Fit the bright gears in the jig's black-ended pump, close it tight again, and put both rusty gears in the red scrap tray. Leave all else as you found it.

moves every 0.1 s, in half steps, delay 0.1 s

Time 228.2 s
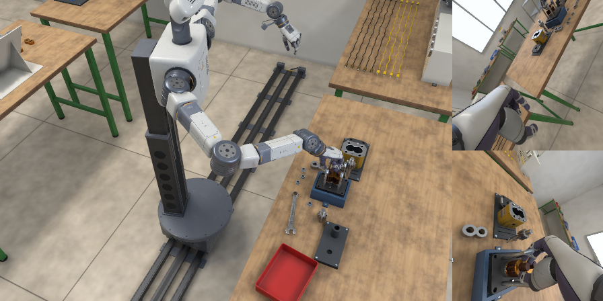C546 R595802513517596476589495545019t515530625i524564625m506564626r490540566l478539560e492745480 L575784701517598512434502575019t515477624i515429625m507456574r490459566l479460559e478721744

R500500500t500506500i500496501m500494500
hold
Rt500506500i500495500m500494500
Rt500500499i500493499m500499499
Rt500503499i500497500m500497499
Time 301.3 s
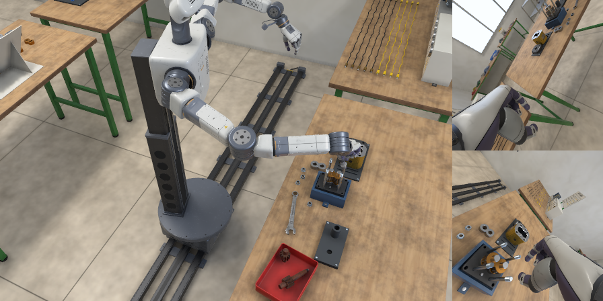C546 R605783507523597492541498591014t515527625i515568626m507544574r490541566l479539560e507740493 L577783700517598512435502576019t515477624i515429625m507456574r490459566l479460559e479721744

B501506467
B501508458
B502509449
B502510442
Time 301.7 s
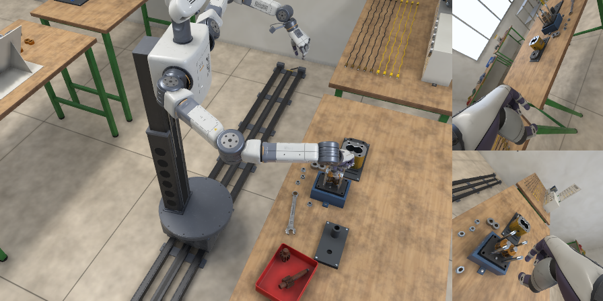C546 R594784492522597489551498586014t515527625i515568626m507544574r490541566l479539560e497740489 L586784687518598510443502582019t515477624i515429625m507456574r490459566l479460559e492721741

B501512436
B501513431
B501515425
B500516421
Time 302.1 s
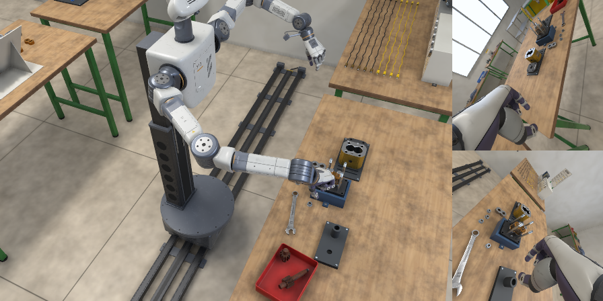C546 R575784472520597486564498577014t515527625i515568626m507544574r490541566l479539560e476740485 L599784666519598507457502590019t515477624i515429625m507456574r490459566l479460559e518721734

B498516417
B497516416
B497517414
B496517416
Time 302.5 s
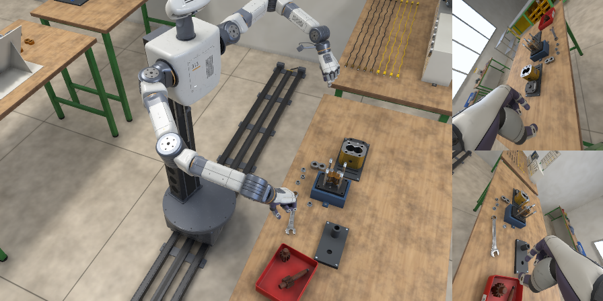C546 R540784451516597482580498559014t515527625i515568626m507544574r490541566l479539560e447740486 L610784633520598502480502598019t515477624i515429625m507456574r490459566l479460559e546721718

B495515417
B494514420
B493513422
B493512428
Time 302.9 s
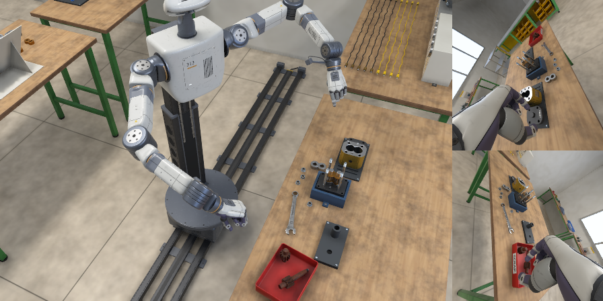C546 R494784438511597478593498535014t515527625i515568626m507544574r490541566l479539560e418740495 L610784595520598497507502600019t515477624i515429625m507456574r490459566l479460559e570721697

B494511433
B494510440
B493508446
B494506455
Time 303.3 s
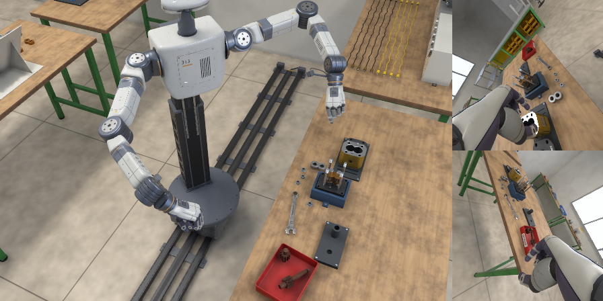C546 R459784437506597477599498517014t515527625i515568626m507544574r490541566l479539560e394740509 L603784569519598493526502597019t515477624i515429625m507456574r490459566l479460559e584721675

B496505463
B497503471
B497502480
B499501490
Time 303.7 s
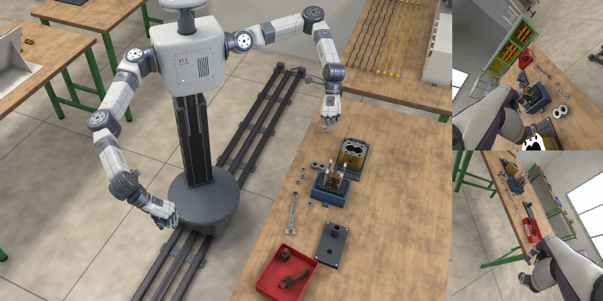C546 R441783439504597476600498508014t515527625i515568626m507544574r490541566l479539560e382740518 L597783557518598491535502594019t515477624i515429625m507456574r490459566l479460559e589721663

hold
hold
hold
hold
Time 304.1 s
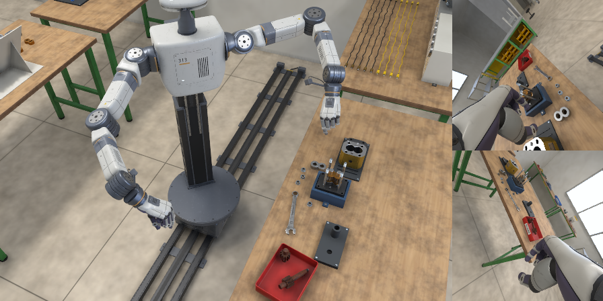C546 R438784440504597476600498506014t515527625i515568626m507544574r490541566l479539560e380740520 L596784555518598490536502593019t515477624i515429625m507456574r490459566l479460559e589721661

L499504499
L497524494
L495552491500502500500
L492584486500504500500
L490606480
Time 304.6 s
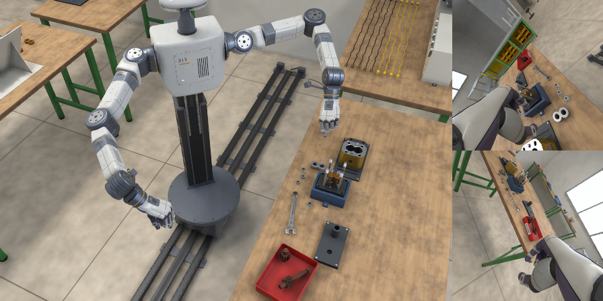C546 R438784440503597476600498506014t515527625i515568626m507544574r490541566l479539560e380740520 L595788554518598490537502593019t515477624i515429625m507456574r490459566l479460559e590723659

L488616475500504500500
L490614477499504499500
L491594481499504499500
L492570488
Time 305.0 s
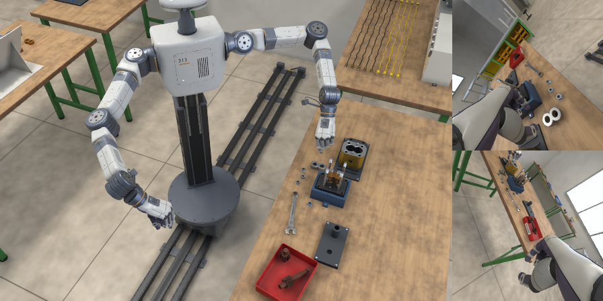C546 R438784439503597476600498506014t515527625i515568626m507544574r490541566l479539560e380740520 L593810550518598490539502592019t515477624i515429625m507456574r490459566l479460559e592736653

L495542491
L496524496
L499510499
L500504500
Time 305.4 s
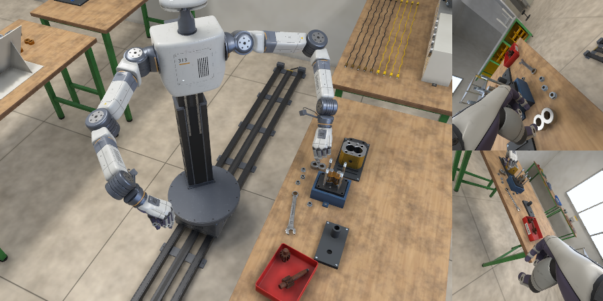C546 R438784440503597476600498506014t515527625i515568626m507544574r490541566l479539560e380740520 L592820548518598489540503592019t515477624i515429625m507456574r490459566l479460559e591743649

hold
hold
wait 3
L500514500
L500530500
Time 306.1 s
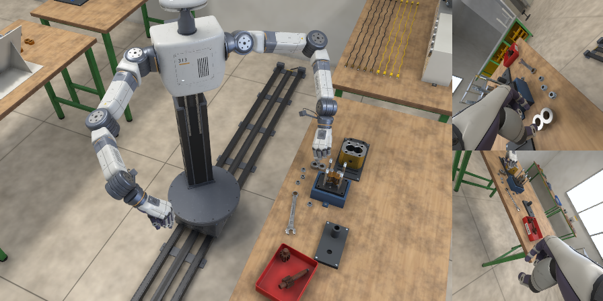C546 R438784440503597476600498506014t515527625i515568626m507544574r490541566l479539560e380740520 L592821548518598489540503592019t515477624i515429625m507456574r490459566l479460559e591743649

L499546501
L500548500
L500544500
L500534500
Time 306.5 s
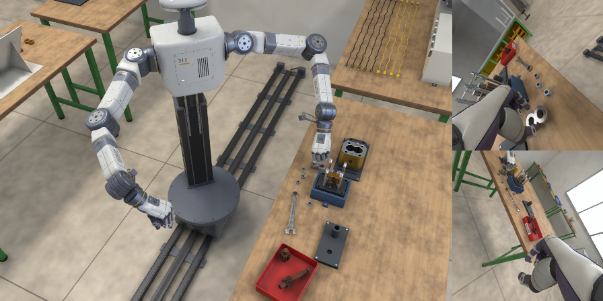C546 R438784440503597476600498506014t515527625i515568626m507544574r490541566l479539560e380740520 L592828548518598489540503592019t515477624i515429625m507456574r490459566l479460559e591747648

L499520501
hold
hold
Lt500496500i500505500
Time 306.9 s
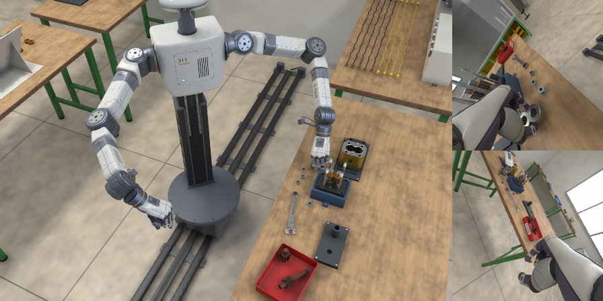C546 R438784440503597476600498506014t515527625i515568626m507544574r490541566l479539560e380740520 L592833548518598489540503592019t515477624i515429625m507456574r490459566l479460559e590750647

hold
Lt500496500i500505500
Lt500496500i500505500
Lt500499500i500503500
